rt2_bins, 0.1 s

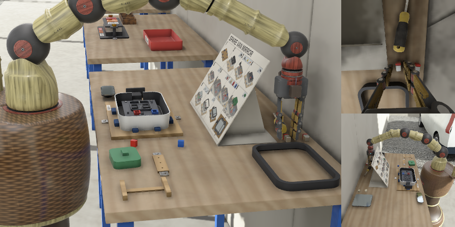R 700 -442 30, 0 0 -100, 93 -38 0, 34. Base. Camera -467 -1617 658, 50 80 -33, 85 -53 1

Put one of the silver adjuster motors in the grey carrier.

0 128 128 128 128 128 128 241 128 128 128
